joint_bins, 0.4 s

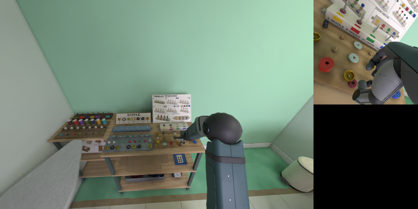R joints -1 33 114 -4 9, 619 30 55, 1 9 -100, 99 -10 0, 15, tips 17 26 106, 17 68 108, 6 44 74. Torso joints 610. Camera 30 180 764, 85 7 -52, 8 -100 0

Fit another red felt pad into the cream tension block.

127 143 126 115 129 42 128 128 128 128 128 128 128 128 128 128
